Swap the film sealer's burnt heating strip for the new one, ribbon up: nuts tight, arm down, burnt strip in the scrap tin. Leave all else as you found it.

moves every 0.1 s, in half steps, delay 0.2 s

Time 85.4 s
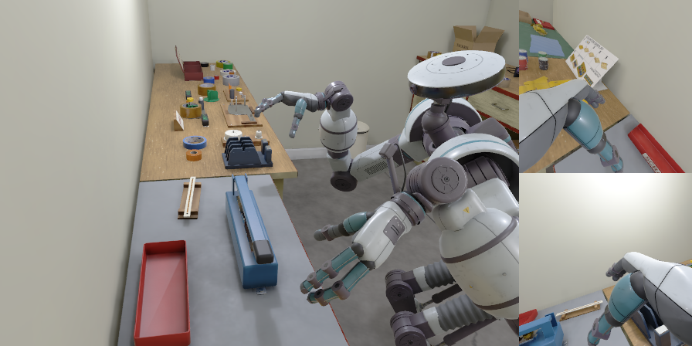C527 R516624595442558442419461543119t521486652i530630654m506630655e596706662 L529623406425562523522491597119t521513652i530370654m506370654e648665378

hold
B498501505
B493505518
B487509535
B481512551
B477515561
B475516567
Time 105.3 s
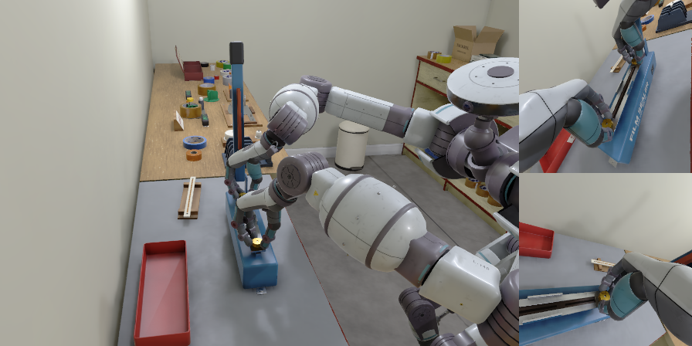C527 R492653521500600500406500535015t521540653i534577654m509575654e549607623 L502654466500600500588500452016t521461653i533424655m509426654e605622374

R499500502497414501500t500523491i497485495m500490495e535524566 L498500504498412499500t505473491m500510496e464468534
R500500500496418500500t500525490m500490495 L499502502498418499500
R498500499496446498500t500524491i498484494 L499500502497446501500
L497500501497478501500
Rt500522492i497486495m500491496
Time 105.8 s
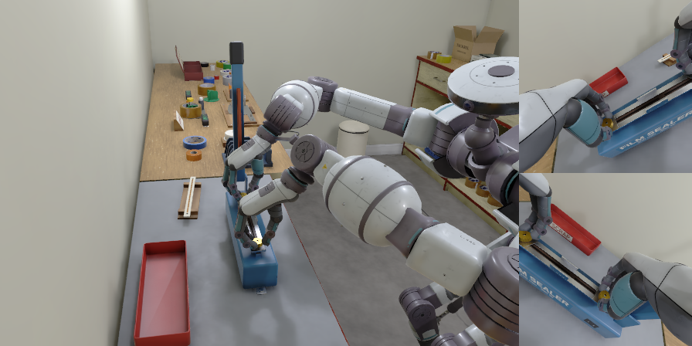C527 R492653521500600501408500462013t523543652i534577655m508574654e557613639 L503654466500600501597499526013t519459653i535424654m509428653e598615380

Rt500523491 Lt507472490
Rt500520493i498489497m500492497 Lt505478492i497511496m500507496
R500498500500498500500t500508498i500495499m500497499 L497502501500498500500t502491498i499504499m500503499
R500498500500496500500t501500500i501500500m500500499 L497502501500496500500t499500500i501500500m500499500
Rt500499500m500500499 Lt500501500i500499500
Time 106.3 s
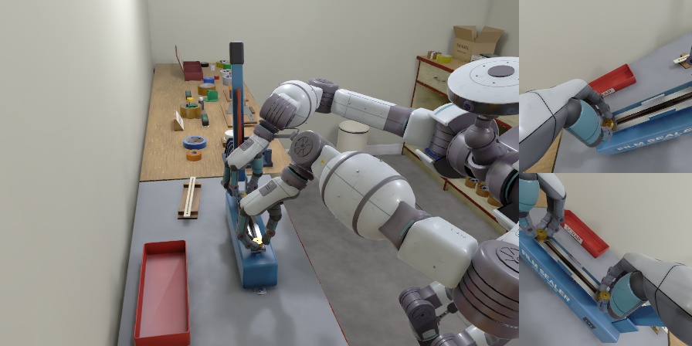C527 R492653521500600500411500454013t522542652i534577654m508574654e558614640 L503654466500600500594500535013t520460653i534424654m509428653e596615381

R499500497500502500500i499501500m500501500 L497502501500504500500m500499500
R501500498500504500500t500499500 Li500499500m500499500
R498500499500504500500t500498499i500503499m500503500 L497500501t500501499i500497500m500497500
R477500507500514500500t500493500i500507500m500507500 L478498509500514500500t501505499i500494500m500491500
R453498511500526500500t499489500i500509500m501510500e489488481 L454498518500528500500t502509500i499491500m500486501e488500512
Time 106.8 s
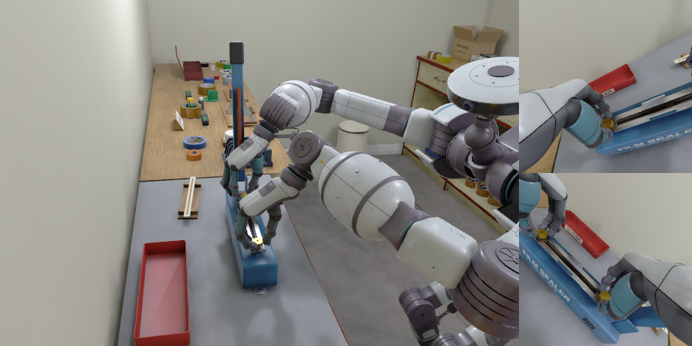C527 R492652521500600500411500453017t522539653i535578655m508576654e558614640 L502654465500600500594500535018t519463653i535423654m509426654e596615382

R447500510500534500500t499491500i499505500e485486475 L446498516500534500500t504506500i499494500m500490501e488500512
R451502505500534500500t499497500m501503501e483488470 L452500508500534500500m500496501e493506505
R463504489502524501500 L461502493501534503500t501494499e505510494
R475502468502512501500t501505499 L472502480501536503500t498493499
R497500459t503507500 L490500469501536503500t496494499
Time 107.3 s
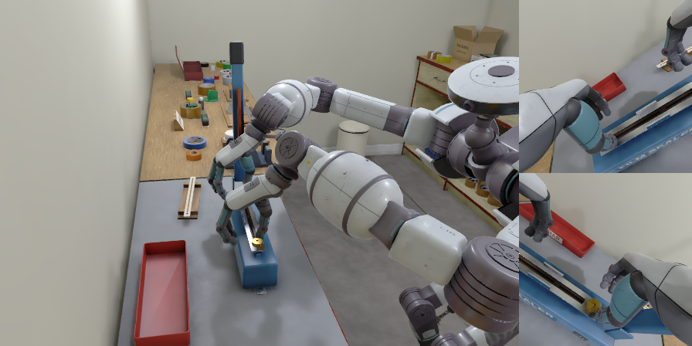C527 R483652523501600499403501475043t520523653i534586654m509586654e555612636 L493654469501600499599499513044t524478653i534414654m509413655e594615384

R517500459t506506500 L507500466502534501500t494496500
R535500473t511502501 L525500474502526501500t494499500
R545500490t511495502 L537500487502516501500t495503501
R539502516t507490503 L540500508500508500500t497505501
R527502535500502500500t502485503 L534500527t499505501
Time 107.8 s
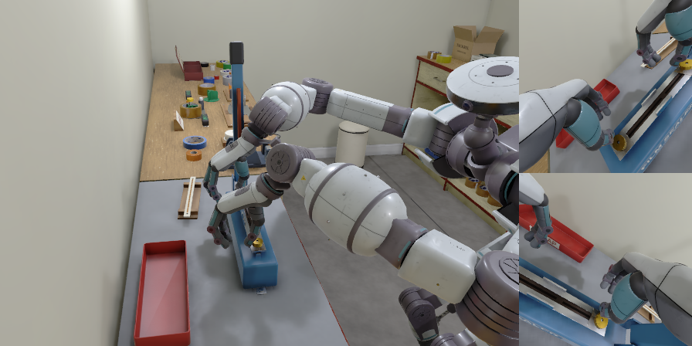C527 R482652516500600500402500479027t520539651i534586654m509586655e552611629 L492654464500600500599500484031t522465652i534414654m509413655e599619379

R502504543t497487502e518500531 L512500539t502504501e489492510
R479504539t492490501 L493502543t505502501e477490520
R462504524t490497501 L473502534t508497501
R454506503t490505500 L458504518t510490500
R463506480t493510499 L455504492t506484499
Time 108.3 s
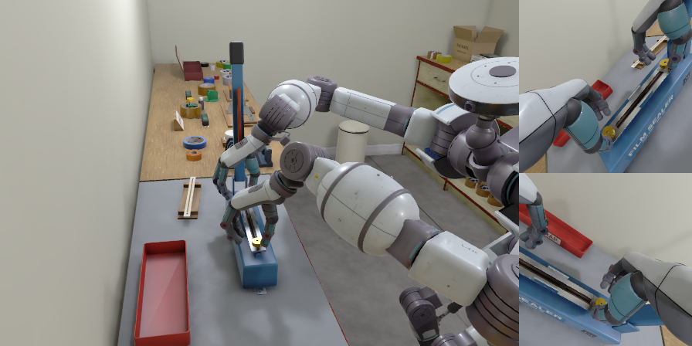C527 R487651522500600500402500480046t530520654i534586654m509586655e555611635 L498654469500600500598500480045t514480654i534414654m509413655e600618378

R481506462t498513499 L465506468t500484498
R505502456t502512499 L488502456t497490498
R527498462t506509499e493490486 L513498460t496497499
R542498482t509502500 L530496474t497503500
R544500505t509494501 L540498495t497505501
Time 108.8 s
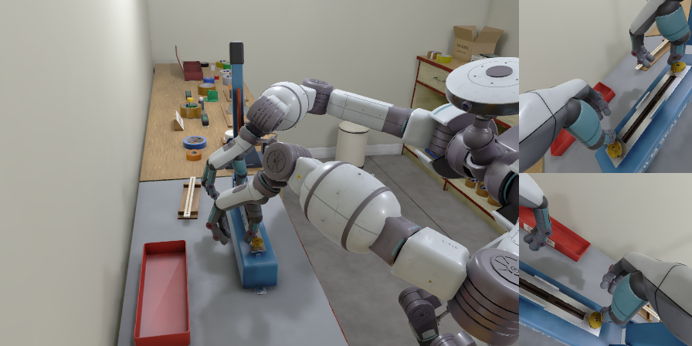C527 R480652518501600500402501480033t512532652i534586654m509586655e552612630 L490654467501600500598499480031t525465653i534414654m509413655e597619381

R531504528t505489503 L536502517t499508501
R516504541t500483504 L525502536t501509502
R492504545t493481504 L505502545t505508502e482494516
R472508540t488480503e510502516 L485502546t508503501e474492523
R460512523t483485502 L466502530t509497500e473494525
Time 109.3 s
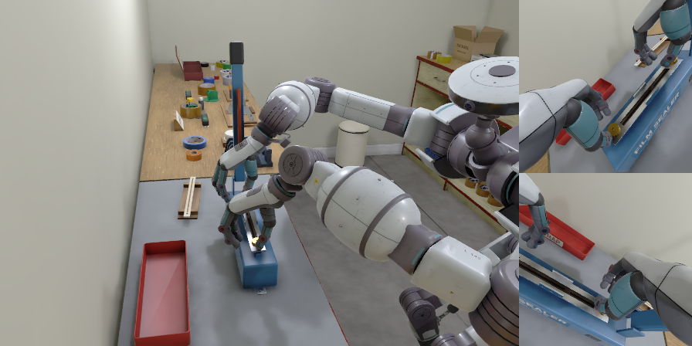C527 R487651518499600500402499480024t534541651i534586654m509586655e554611633 L498654465500600500598500480037t515471653i534414654m509413655e602619376

R455520501t482494500 L453502511t507490499
R470522475t486500499 L457504484t502486499
R489522464t488507499 L472504462t498487499
R512518466t495514499 L497502456t494492499
R527516475t503518500 L518502462t492498499
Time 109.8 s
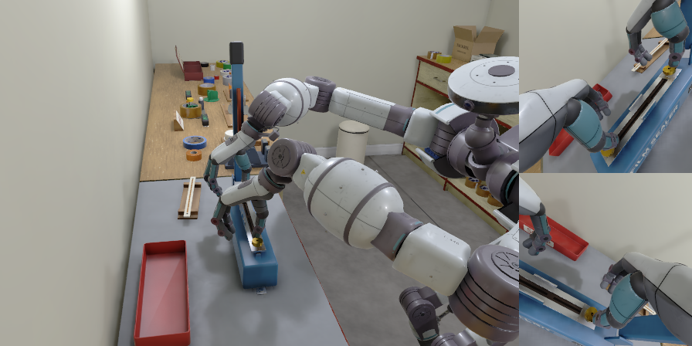C527 R481650521502600499402502481052t519513654i534586654m509586655e553611631 L491654471500600500598500480039t529474654i534414654m509413655e595618382

R534516494t511519500 L531504482t493503500
R534514512t516517501e517502530 L539504501t494508501
R532516522t518514501e520504536 L540504513t498511502
R529516523t518509501e519506534 L536504517t502513503e511494492
R519516516t515502501 L522504515t506511502e507494495
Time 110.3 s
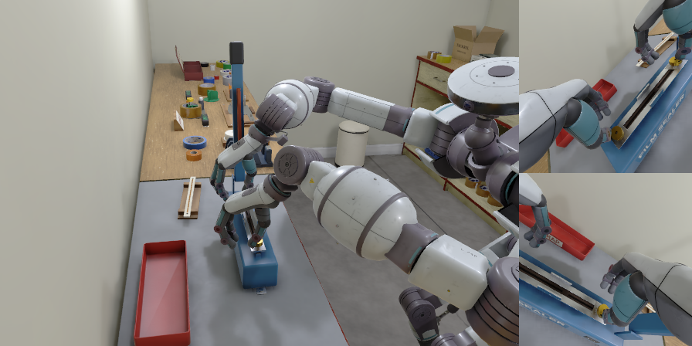C527 R487650518501600501402501480035t508530651i534586654m509586655e553610631 L496654463500600500598500480025t517459651i534414654m509413655e602619377

Rt512495502 Lt504505501
Rt507490502 Lt502499500
Rt503487503 L498502499
Rt501485503
Rt499483503
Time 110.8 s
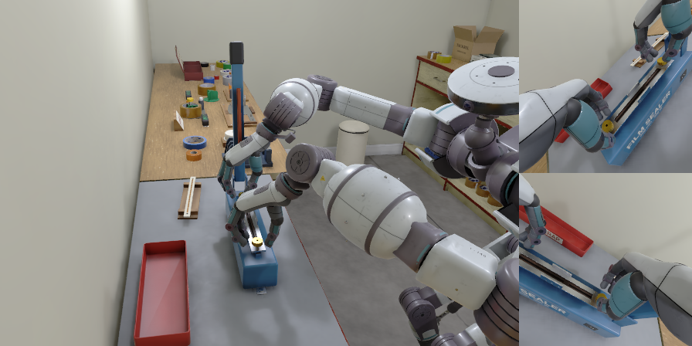C527 R491650521500600500402500480022t528543651i534586654m509586655e556610636 L501654466500600500598500480039t521473653i534414654m509413655e603619375

Rt498482503
Rt495495501 Lt500499500
Rt495502500
Rt496505499 L500500500
hold
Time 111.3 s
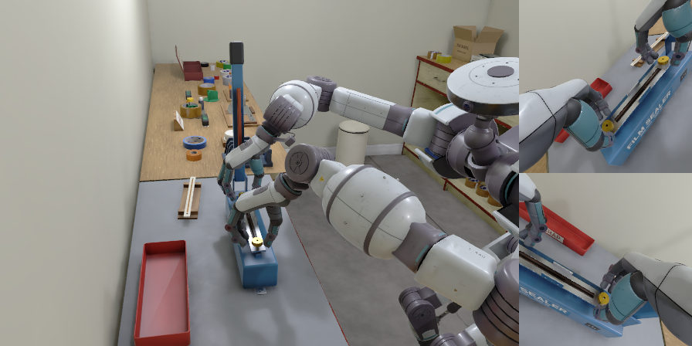C527 R491652521500600500402500480041t525525654i534586654m509586655e556611636 L501654466500600500598500480037t521471653i534414654m509413655e603619375

hold
R480502508 L485500517
R463502518 L471500533
R453502515 L462502533
R452502504 L457502521t502493499
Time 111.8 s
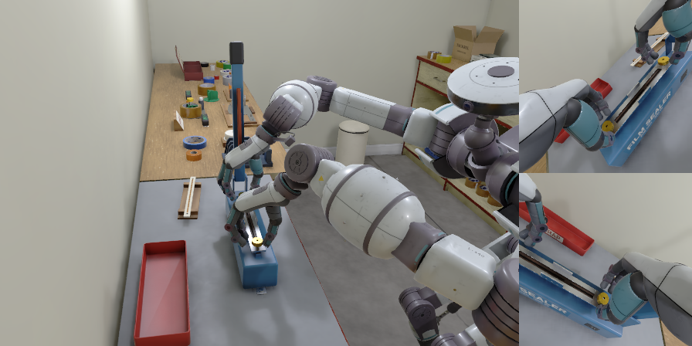C527 R490652521500600500402500480036t522529653i534586654m509586655e555611636 L500654467500600500598500480038t521472653i534414654m509413655e602619376

R460502481t501507499 L455504496t500489499
R476502462t503508499 L463504471t497489498e500500500
R501500456t504507500e484490473 L485502457e515496487
R523498460t505503500 L509498458t498499500
R540498481t505498501 L529496472t499503501
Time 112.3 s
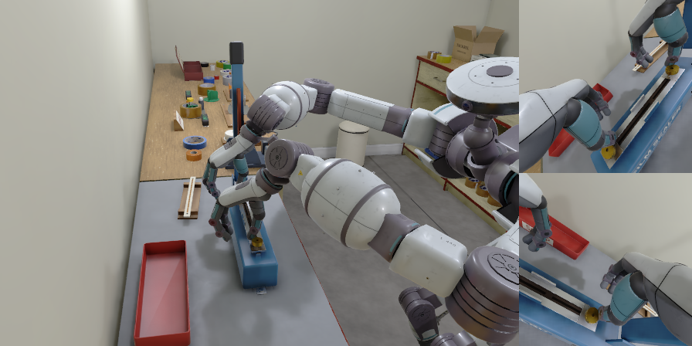C527 R480652522501600500402501480037t518528653i534586654m509586655e553612631 L491654471501600500598499480036t525470653i534414654m509413655e595619382

R543500503t504495501 L538498489t500505501
R532500526t501492502 L535500515t500505501
R516502541t497489502 L527502533t502506501
R493502543t493489502 L508502544t505506501
R473502538t488492501e511500519 L487500547t509501501
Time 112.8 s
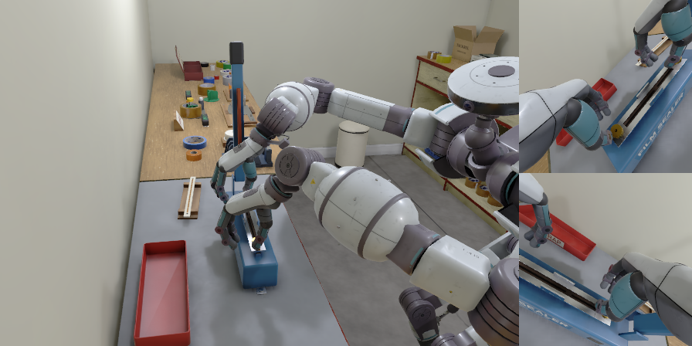C527 R487652516500600500402500480027t527538652i534586654m509586655e553611631 L496654463500600500598500480032t519466653i534414654m509413655e602619376

R457502520t487501499e500496500 L467502533t510496500e473494525
R455502496t490509498 L455504510t508488499e480494519
R470502470t496511498 L460502481t502486498
R492502456t500508499 L476502462t498491499
R519498460t503506500 L502498459t496496499
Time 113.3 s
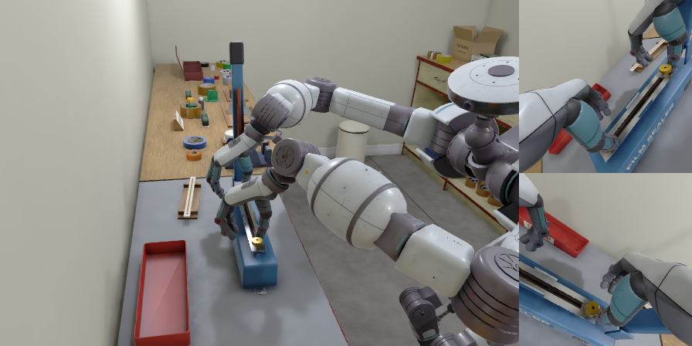C527 R481652523500600500402500480042t517523654i534586654m509586655e554611634 L493654472500600499598500480042t526476654i534414654m509413655e596618382

R537498473t507502501 L523498466t495500500
R544498497t507495502 L536500484t495503501
R543500516t506488503 L543502503t496507502
R540502528t502482504e521498534 L544502514t499511502e518494484
R535502532t496476504e522496537 L542500520t502511502
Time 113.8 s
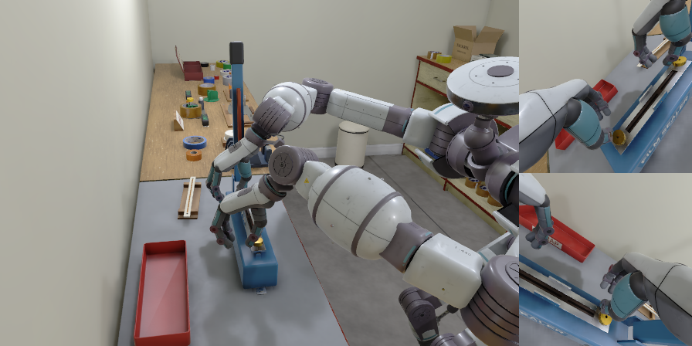C527 R484652515500600500402500480020t521545650i534586654m509586655e552611630 L493654463500600500598500480026t521461651i534414654m509413655e600619378

R522504528t492479503 L525498517t505507501
Rt495493500 Lt503502500
Rt498503500 Lt501499500
Rt499506499 Lt500498500
Rt500505499 Lt500498500
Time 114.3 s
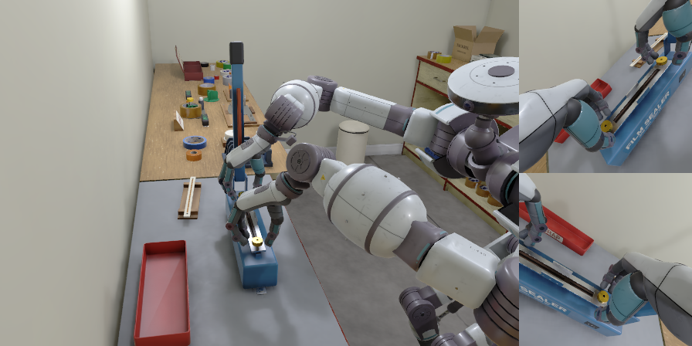C527 R491652522499600500402499480042t522523654i534586654m509586655e556611636 L501654467500600500598500480039t521473654i534414654m509413655e603618375

hold
R502498501 L501496503
Rt500501500 L502498501
hold
hold
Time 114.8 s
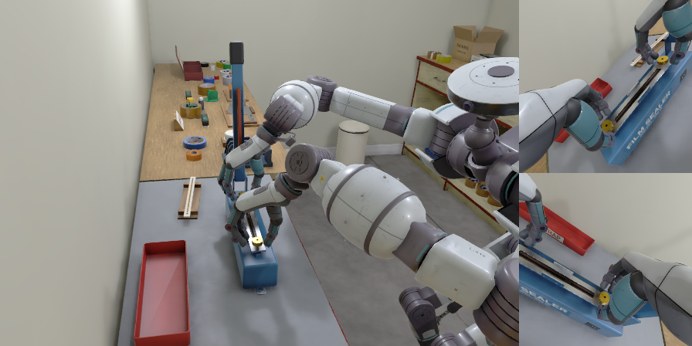C527 R491652521500600500402500480036t521529653i534586654m509586655e556611636 L501654466500600500598500480037t521471653i534414654m509413655e603618375

hold
hold
R481500511 L485500517
R463500518 L472500531
R453502515 L463502531
